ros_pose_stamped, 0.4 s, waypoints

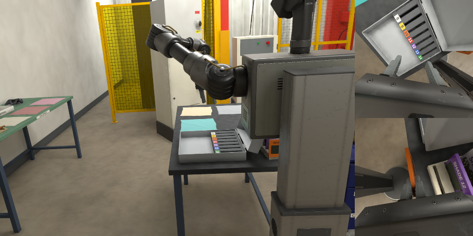R 321 -71 115, -3 57 -82, 100 5 0, 9. L 502 277 294, 7 -16 -98, -69 -72 7, 64. Base. Camera -895 367 662, 95 6 -31, 4 -100 -6
right_pose: {position: {x: 0.3211, y: -0.0715, z: 0.1149}, orientation: {x: -0.659, y: -0.690, z: -0.206, w: 0.217}}
right_gripper: {position: 0.0087}
left_pose: {position: {x: 0.5020, y: 0.2767, z: 0.2944}, orientation: {x: 0.926, y: -0.366, z: 0.064, w: 0.064}}
left_gripper: {position: 0.0639}
base: {forward: 0.0000, left: 0.0000, turn_left: 0.000}

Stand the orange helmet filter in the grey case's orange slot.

right_pose: {position: {x: 0.2856, y: -0.0391, z: 0.0876}, orientation: {x: -0.671, y: -0.679, z: -0.210, w: 0.214}}
right_gripper: {position: 0.0071}
left_pose: {position: {x: 0.4816, y: 0.2683, z: 0.2588}, orientation: {x: 0.863, y: -0.489, z: 0.086, w: 0.088}}
left_gripper: {position: 0.0509}
